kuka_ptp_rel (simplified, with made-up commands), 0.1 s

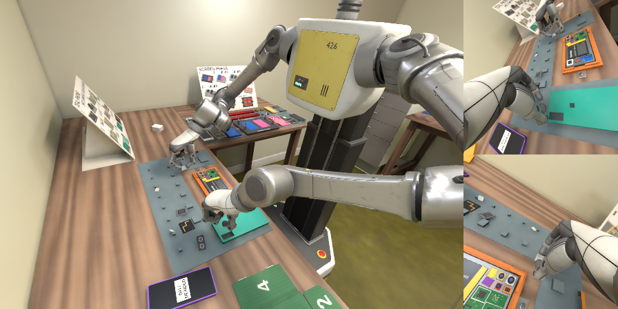R joints 20 37 -50 121 7 -78 70, 547 -143 38, 2 14 -99, 100 -4 1, 5, tips 17 35 122, 18 65 124, 7 48 74, -11 44 66. L joints 56 63 -88 119 47 -30 25, 547 161 53, 0 0 -100, -50 87 0, 1, tips 18 -38 122, 19 -64 124, 7 -47 80, -11 -44 71. Torso joints 735. Base. Camera 744 496 528, -45 -71 -54, -86 50 7

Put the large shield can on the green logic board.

R: PTP_REL {A1 -1.55, A2 -0.93, A3 -1.70, A4 2.17, A5 -2.97, A6 -2.26, A7 1.21}
R: GRIP(0.4)
L: PTP_REL {A1 -0.02, A2 -0.05, A3 -0.02, A4 -0.08, A5 0.00, A6 0.03, A7 -0.03}
